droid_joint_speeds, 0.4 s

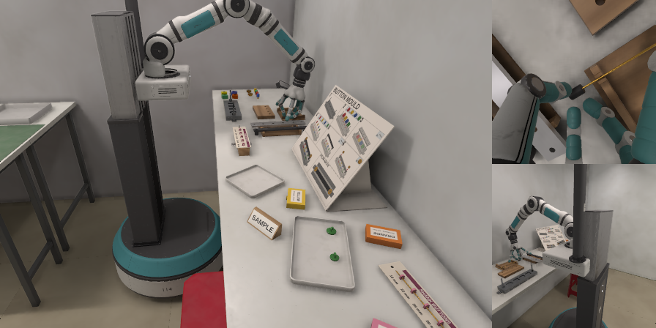R joints -5 56 76 2 62 4, 635 54 840, -26 0 -97, 97 -1 -26, 21, tips 0 -18 145, 111 -36 130, 11 15 145, -11 15 145, -110 -36 132. Torso joints 700. Base. Camera 239 -1378 1366, 11 87 -48, 99 -13 0

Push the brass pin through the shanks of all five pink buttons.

[0.00, 0.04, 0.01, 0.00, -0.05, 0.00, 0.85, 0.000, -0.001, 0.001, 0.000, 0.001, -0.001, 0.001, 0.001, 0.001, 0.000, 0.001, 0.001, -0.001, 0.001, 0.001, 0.000, 0.000, 0.000, 0.000]
